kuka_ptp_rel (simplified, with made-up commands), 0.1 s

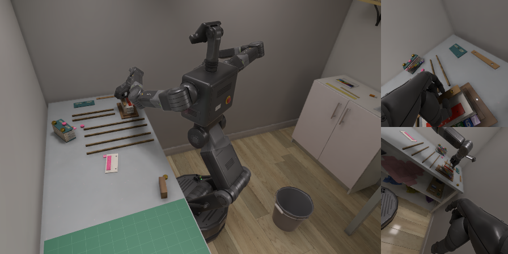R joints 39 102 -56 118 118 -41 -47, 324 -382 966, 0 0 -100, 64 77 0, 59, tips 15 -4 124, 15 97 125, 6 43 74, -10 40 66, -22 39 59. L joints 66 -2 -62 49 16 -96 101, 627 71 900, 8 -4 -100, -51 -86 0, 6, tips 18 -31 106, 18 -62 108, 6 -44 69, -10 -41 61, -21 -40 55. Torso joints 336. Base. Camera -594 1000 1811, 45 -66 -61, -80 -60 6

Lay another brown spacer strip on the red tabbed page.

L: PTP_REL {A1 0.37, A2 0.20, A3 -1.07, A4 -0.13, A5 1.07, A6 0.31, A7 0.47}
L: GRIP(4.2)
